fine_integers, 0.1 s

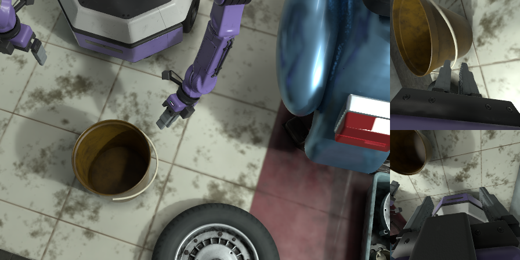R 521 -49 530, 0 0 -100, 0 -100 0, 94. L 488 308 222, 53 -38 -76, -61 45 -65, 20. Camera 966 535 1693, -31 -8 -95, -31 95 2
52134,-4863,52967,-31411,11,-27,9400,48828,30828,22154,-12139,23927,-8831,1993

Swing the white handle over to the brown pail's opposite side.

52092,-4869,52951,-31416,11,-4,9400,51238,29331,18266,-13087,22833,-9963,1993
